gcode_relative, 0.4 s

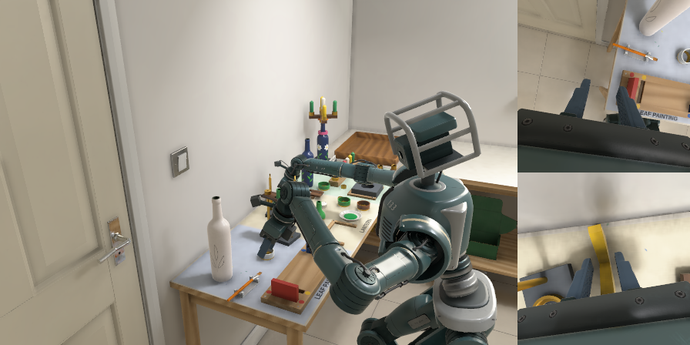R 655 -524 775, 50 -3 -87, -6 -100 1, 34. L 439 280 1012, 42 -8 -90, -18 -98 0, 40. Base. Camera 68 1338 1708, 32 -87 -38, -94 -33 -4

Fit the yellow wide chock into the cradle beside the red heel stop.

T1 G91 G1 X1.5 Y-0.4 Z-4.3
